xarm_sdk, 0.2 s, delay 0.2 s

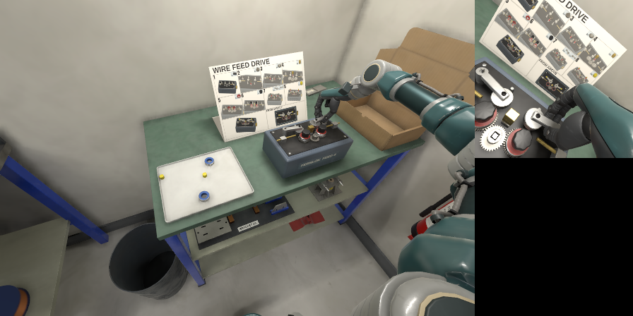R 581 -537 1002, 0 7 -100, 99 13 1, 8, tips 15 34 125, 24 57 126, 6 58 125, -10 43 56, -22 42 51. Camera 127 -35 1443, 63 -24 -74, -36 -93 0
arm.set_servo_cartesian([580.7, -537.3, 1002.1, 179.2, -4.1, 97.3])
arm.set_gripper_position(74)
arm.move_thumb(15.0, 33.7, 124.5)
arm.move_index(24.5, 56.6, 125.8)
arm.move_middle(5.7, 57.6, 125.2)
arm.move_ring(-10.0, 42.7, 55.7)
arm.move_little(-21.8, 41.8, 50.9)

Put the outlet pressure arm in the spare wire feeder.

arm.set_servo_cartesian([580.4, -537.1, 992.7, 179.2, -4.1, 97.4])
arm.set_gripper_position(0)
arm.move_thumb(18.5, 57.6, 115.5)
arm.move_index(21.4, 43.4, 121.0)
arm.move_middle(5.2, 48.3, 120.6)
arm.move_ring(-10.0, 42.7, 55.6)
arm.move_little(-21.2, 41.0, 51.8)
